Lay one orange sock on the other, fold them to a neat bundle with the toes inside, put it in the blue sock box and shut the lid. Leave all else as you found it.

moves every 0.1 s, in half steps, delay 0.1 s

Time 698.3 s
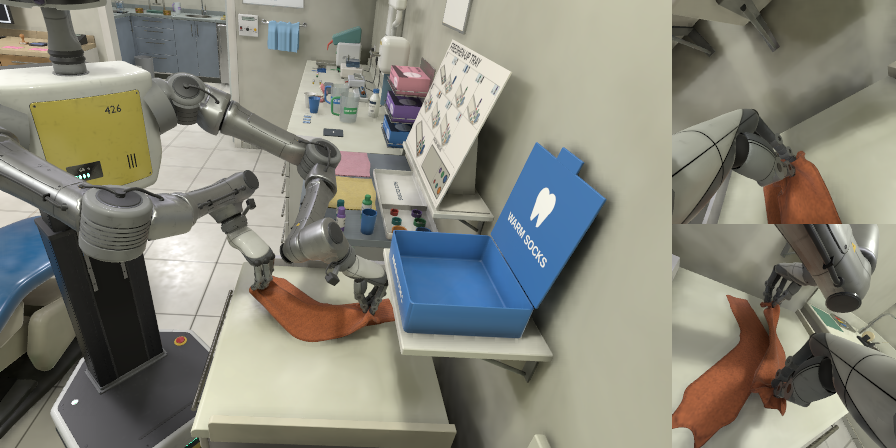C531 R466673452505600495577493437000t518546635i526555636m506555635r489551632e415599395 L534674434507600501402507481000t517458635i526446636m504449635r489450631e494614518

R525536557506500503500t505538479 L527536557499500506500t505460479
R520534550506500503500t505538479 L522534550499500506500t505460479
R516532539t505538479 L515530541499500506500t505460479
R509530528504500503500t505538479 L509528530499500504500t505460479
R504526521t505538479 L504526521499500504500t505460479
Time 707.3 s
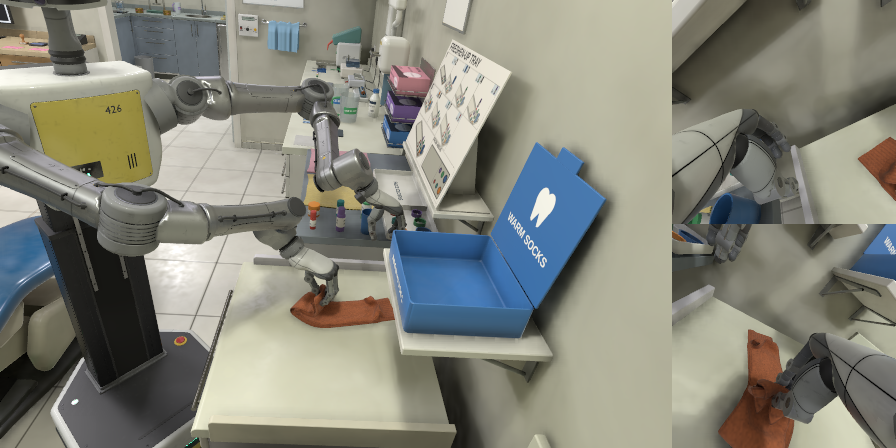C531 R507680446518598494593481469001t516533633i524550634m505550635r489551632e417600400 L545656488500600500402500481039t514477634i525422635m506422635r489422631e487585565

Rt500501500i501516501m502515500r500515500
Rt499497501i502517501m500513500
Rt499493501i501517500m501515500r500509499
Rt499495501i500508500m500508500
Rt500499500i500502500m500504500
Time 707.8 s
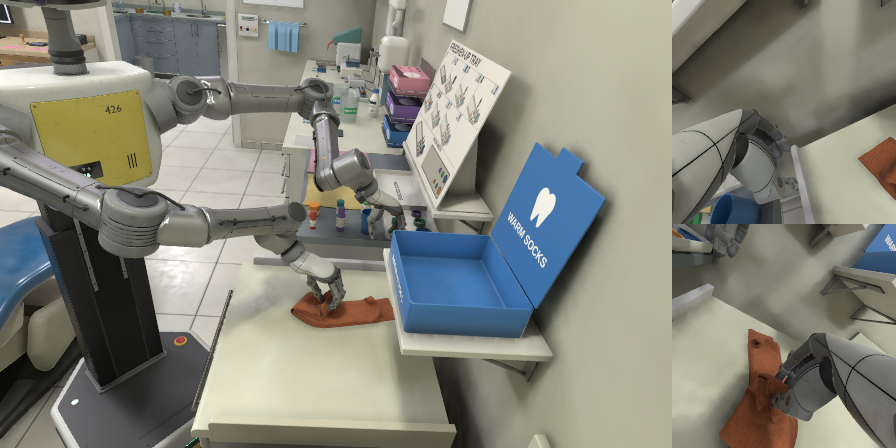C531 R507680446519598494593480469022t515532634i525571636m507569635r489568631e416600400 L545656488500600500402500481039t514477634i525422635m506422635r489422631e487585565

R498498500i500498500m500499500
R513498496
R534498490
R551498485
R558496484
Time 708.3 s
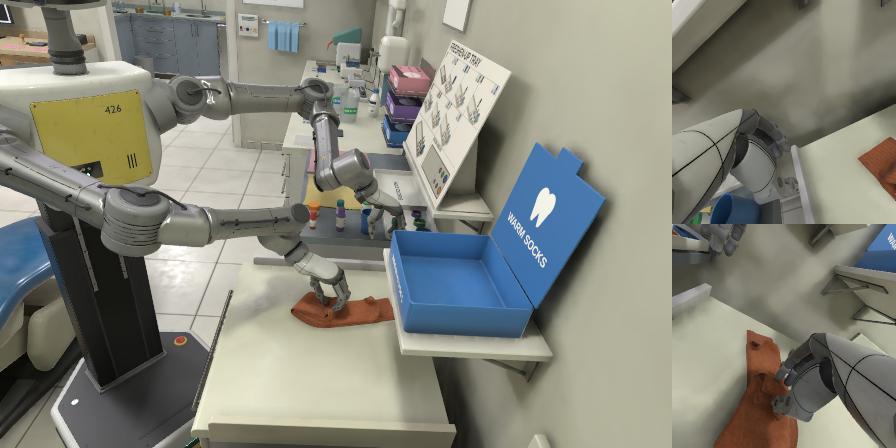C531 R513681445519598494593480469022t515532634i525570636m507570635r489570631e418601404 L545656488500600500402500481039t514477634i525422635m506422635r489422631e487585565

R553478485
R541454485 L496496497t500501500i499499500m500499500r500498500
R510444467500500500500 L493502483t499505500i499496500m500495500r500495500
R477448443502500502500e488476427 L489510459500500498500
R455462421501500504500 L486520431501500496500m500497500
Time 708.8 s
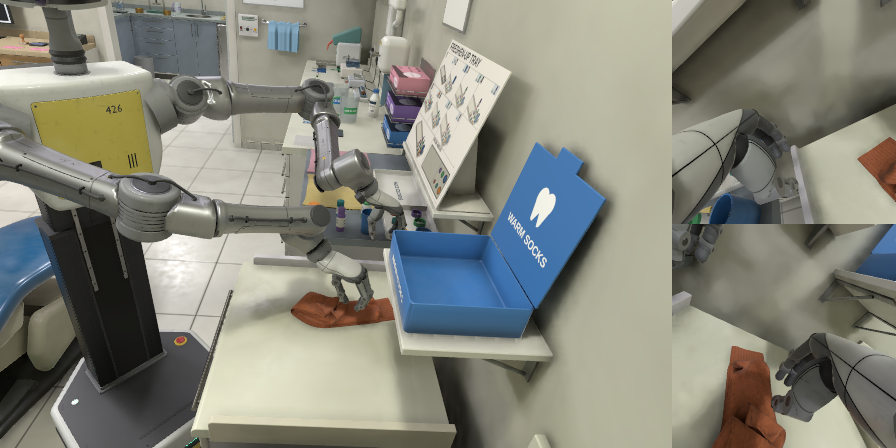C531 R522672438518598493593481469022t515532634i525570636m507570635r489570631e418596402 L544657486500600500402500481044t514479634i525420635m506419635r489419631e488588562

R444478413503500505500 L481526409501500494500t500501500
R440488410503500507500 L481530401501500492500e527562415
R440490412503500509500 L479532401501500492500
R440490412503500509500 L482534404501500494500
R438490412503500509500 L485542410
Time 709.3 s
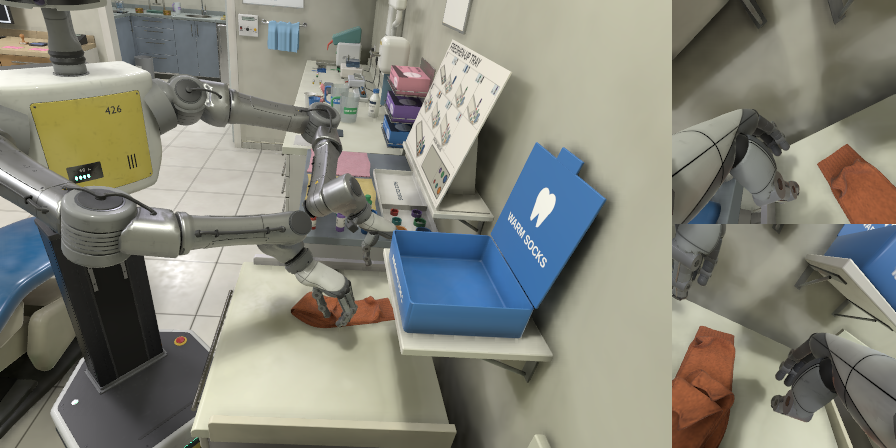C531 R508668416514599495594486468022t515532634i525570636m507570635r489570631e408591377 L540665462505600501402505481048t513481634i524418635m506417635r489417631e494603542

R438490410503500509500 L499552435
R438490410503500509500e444494427 L514564466500500502500
R440492410503500509500e439496431 L520562489499500506500
R440492412503500507500e442488437 L516552499497500506500
R438490410503500507500e441484441 L508542503497500504500
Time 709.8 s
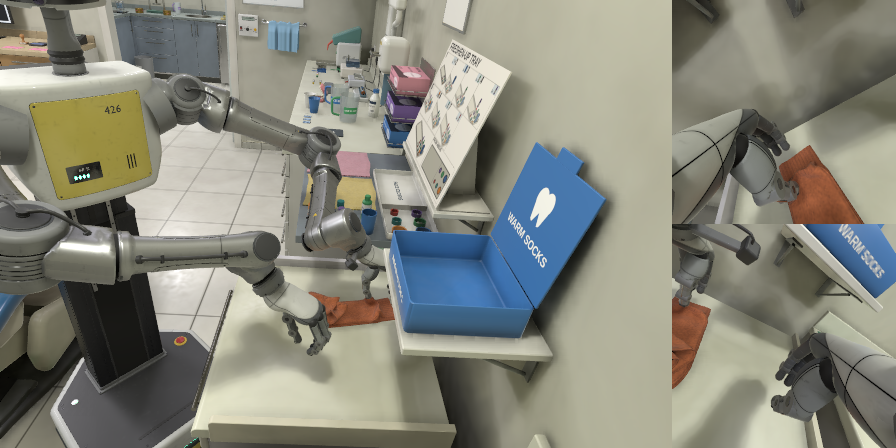C531 R493666393508600497594492468022t515532634i525570636m507570635r489570631e393587357 L543680450503600501402503481047t513481634i524418635m506417635r489417631e493613530

R438490410503500509500e437488444 L501534504497500504500
R440490412503500509500e438490451 L499520504
R443492417503500507500e442488458
R452492429503500507500e453490467
R463492447
